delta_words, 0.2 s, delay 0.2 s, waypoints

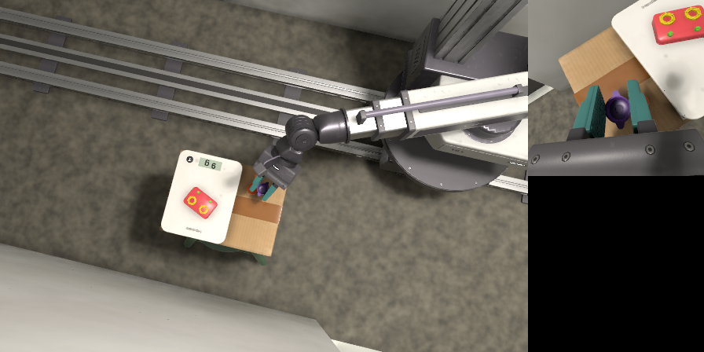R -7 1175 158, -50 59 -64, -79 0 62, 28. Base. Camera 1665, 0 99 16, 100 0 0

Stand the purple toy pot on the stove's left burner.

R left 89 up 2 near 28 tipaway 0 close 4 B500500500
